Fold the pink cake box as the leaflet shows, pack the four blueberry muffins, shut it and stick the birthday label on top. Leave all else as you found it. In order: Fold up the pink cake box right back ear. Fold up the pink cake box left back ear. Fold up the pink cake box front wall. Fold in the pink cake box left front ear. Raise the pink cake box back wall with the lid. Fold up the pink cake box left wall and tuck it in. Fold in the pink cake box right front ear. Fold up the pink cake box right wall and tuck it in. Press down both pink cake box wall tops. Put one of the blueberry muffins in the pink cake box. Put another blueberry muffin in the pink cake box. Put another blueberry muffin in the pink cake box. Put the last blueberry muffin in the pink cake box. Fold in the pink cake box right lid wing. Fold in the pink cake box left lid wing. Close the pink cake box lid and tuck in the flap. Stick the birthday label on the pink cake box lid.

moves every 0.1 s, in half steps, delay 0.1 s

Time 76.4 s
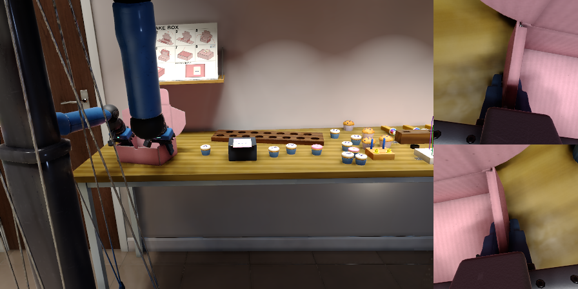C518 R442613581517588544594499466013e446553477 L393616599516589542594500465013e345553506

R501510506
R500518503
R500524500
R500532497
R501540496
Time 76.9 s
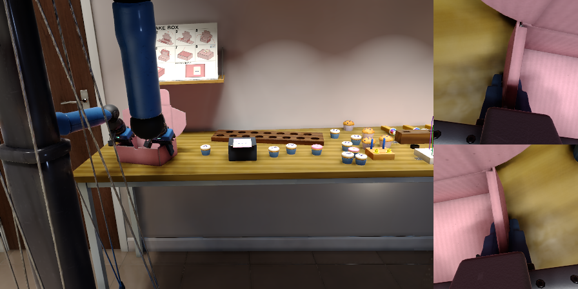C518 R442614581516588544594500466012e446553477 L393616599515589542594501465013e345553507

R501542496
hold
hold
R500522500499500502510
R499506504497500500507
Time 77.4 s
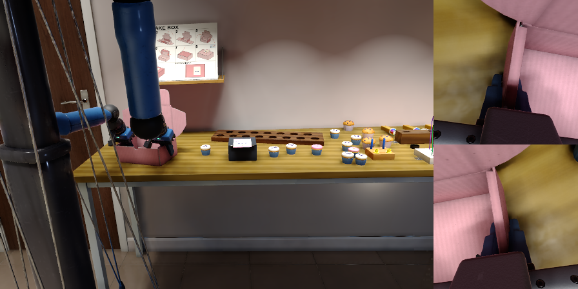C518 R442614581516588545594500466012e446553477 L393616599515589542594500465013e345553506

hold
R501506506
R500506503
hold
R500504503
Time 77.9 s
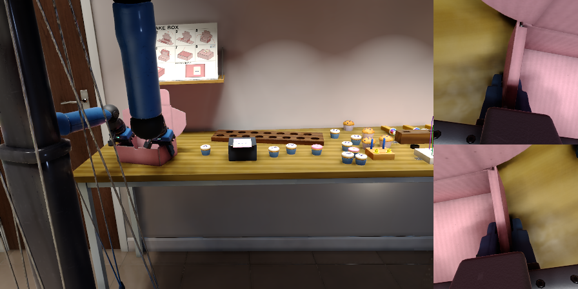C518 R442614581516588544594500466019e445553477 L393616599516589542594500465013e345553506

R500504503500500500493
hold
R500502503
hold
hold
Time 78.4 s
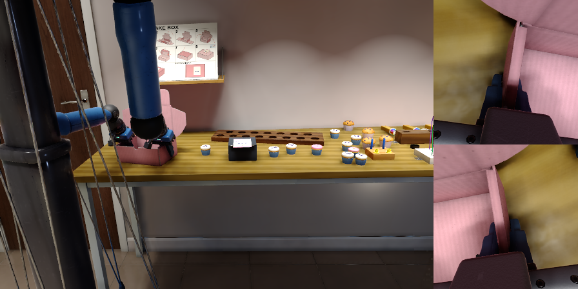C518 R442615581516588544594500466014e446553477 L393616599515589542594500465013e345553506

hold
hold
hold
hold
R500514500
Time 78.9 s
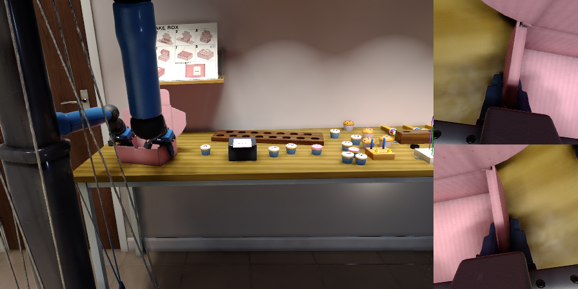C518 R442615581516588544594500466014e446553477 L393616599515589542594500465013e345553506

R500524497
R501536496
R501544493
R501542493
hold
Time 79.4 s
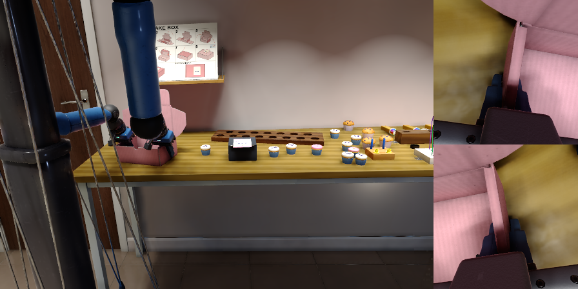C518 R442616581516589543594500465014e445552478 L393616599515589542594500465013e345553507

R501538496
hold
hold
hold
hold
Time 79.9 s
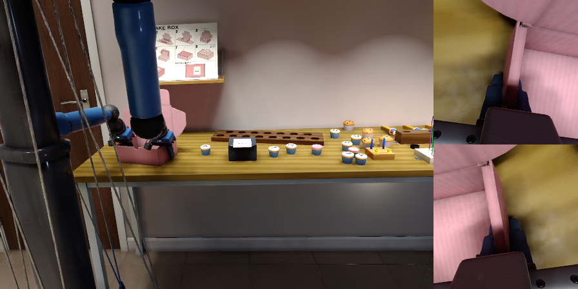C518 R442617580516590542594500465014e445553478 L393616599515589542594500465013e345553506

R501536498504500498503
R500538497
R498540499
R498542499
R501542498507500495500
hold
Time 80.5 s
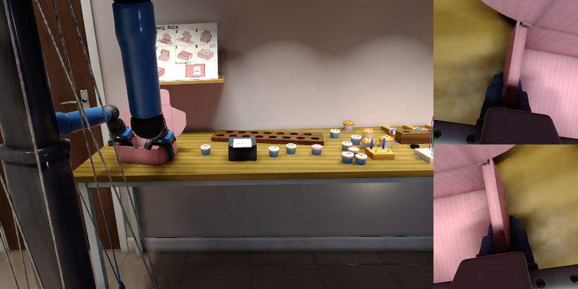C518 R441617580513590541594501466017e445553479 L393616599515589542594501465013e345553507

hold
R503544500508502494483 L498530499
R500544500 L498536499
L497542497
L497546497
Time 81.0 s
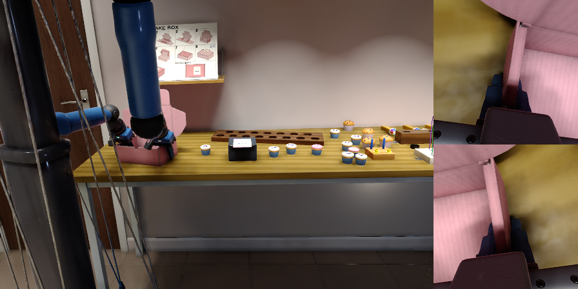C518 R442617580515590541594500466013e445552479 L393616599515589542594501465013e345553507

hold
L497548497
hold
hold
R497524503504500498519 L498526499501500498519
R499506504500500500500 L500506503500500500500
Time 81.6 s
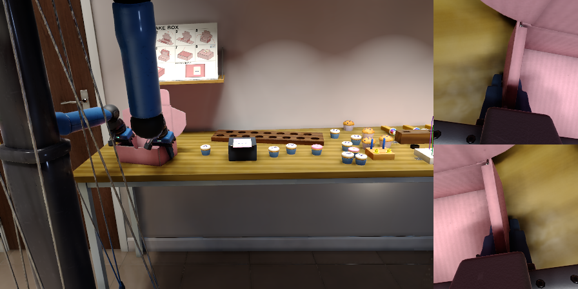C518 R442617580515591540594499466013e445553480 L393617599515590542594501465013e345553507

R501502506 L502502504
R501498506 L500498503
R502484504508500496500 L500482500504500498500
R503458505510500498500 L500460497505500497500
R502426504507500498500 L501436498
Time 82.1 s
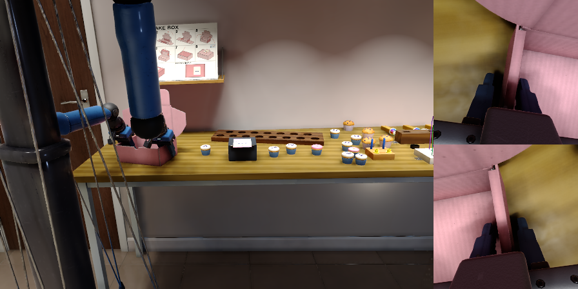C518 R442610581516589543594500466032e445553477 L393610599516589544594500465032e344553505

R501406498503502500500 L498420499501500498540
R507410472499508502500 L488420490497502500540
R516426443496516502500 L475432477496506502530
R522450417493524502500 L458456460493510505500
R526468400491528505500 L442478444489514507500
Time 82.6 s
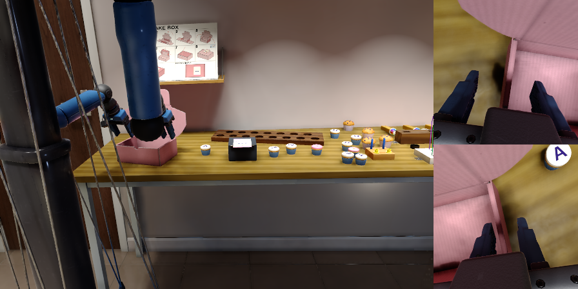C518 R446590568519590538588501453032e447553470 L386592593517591539592501460076e342553500

R528476391491530505500 L436490436488516505500
R526480397489528504500 L436492436488516505500
R517488436493518502500 L435494438486516507500
R507498480 L441494443488514505500
L464498465492508504500
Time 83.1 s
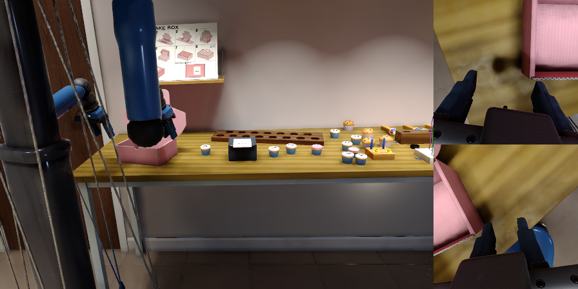C518 R450586550522593530580500440032e449552456 L370590577517595527585500448076e340550486

hold
hold
hold
hold
hold
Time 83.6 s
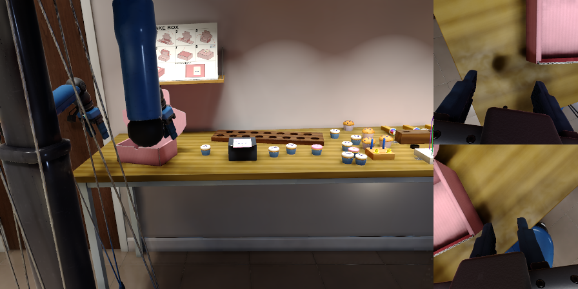C518 R450586551523593530580500440032e449552457 L369590576517595526585500447076e340550485

R500500497 L498500499
R499500494
hold
hold
hold
R485506524487492503468 L524502515492494509460
